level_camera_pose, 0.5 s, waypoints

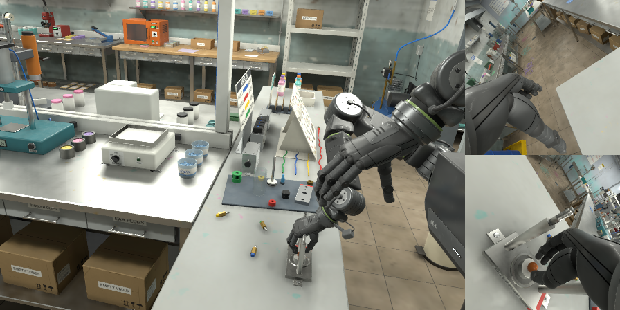R 228 665 848, 0 99 16, -100 0 1, 17, tips 12 24 104, 19 54 105, 5 54 105, -8 34 53, -18 33 48. L 191 264 465, 0 100 0, 100 0 -3, 81, tips 13 10 103, 18 -89 104, 3 -90 105, -11 -90 102, -24 -88 86. Base. Camera 719, 2 41 91, 100 -5 0
R557666462500599516400500501017t500500500i500500500m500500500r500500500l500500500 L548566366500600500600500497081t500500500i500500500m500500500r500500500l500500500 B500500500

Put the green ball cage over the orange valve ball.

R555640469501599516400500504029t500492500i500508500m500509500r500500502l500500501
